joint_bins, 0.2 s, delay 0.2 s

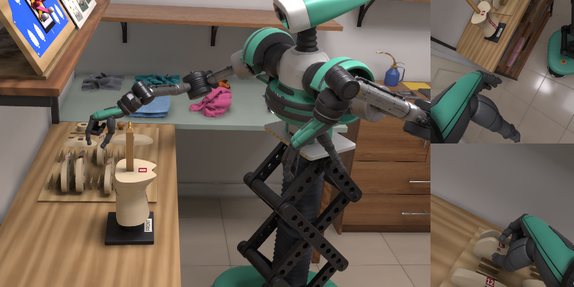R joints 50 40 -45 93 19 -64 67, 656 -218 174, 32 15 -94, 90 -37 25, 15, tips 15 26 125, 16 69 126, 6 43 74, -10 40 66, -22 39 59. L joints 70 97 -42 97 108 -101 -43, 338 494 362, -23 27 -93, -60 72 36, 96, tips 15 12 123, 21 -106 124, 4 -106 125, -13 -107 122, -28 -104 102. Torso joints 285. Base. Camera 1071 1352 910, -44 -80 -41, -89 45 6

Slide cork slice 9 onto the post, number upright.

140 119 130 97 145 128 107 39 128 128 128 128 128 128 128 128 128 128 128 128 128 128 128 128 128 128 128 128 128 128 255 128 128 128 128 128 128 128 128 128 128 128 128 128 128 128 128 128 128 128
